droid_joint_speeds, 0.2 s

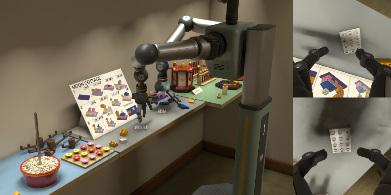R joints 100 -8 -119 94 -59 9 -20, 420 87 831, -1 -2 -100, -85 -52 2, 53, tips 0 -36 132, 23 103 129, 0 34 134, -23 101 131. L joints 98 71 -117 124 -71 -8 69, 383 350 841, -1 -3 -100, -32 95 -2, 52, tips 0 36 145, 23 -103 129, 0 -34 147, -23 -99 132. Torso joints 725. Base. Camera -742 1928 1603, 54 -78 -32, -82 -57 0

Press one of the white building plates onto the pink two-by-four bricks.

[-0.02, -0.07, -0.03, -0.08, 0.03, 0.02, -0.01, 0.58, 0.000, 0.000, 0.000, 0.000, 0.000, 0.000, 0.000, 0.000, 0.000, 0.000, 0.001, -0.006, -0.10, 0.25, 0.00, -0.05, 0.04, -0.12, 0.63, 0.58, 0.000, 0.000, 0.000, 0.000, 0.000, 0.000, 0.000, 0.000, 0.000, 0.000, 0.000, 0.000, -0.001, 0.000, 0.000, 0.00]
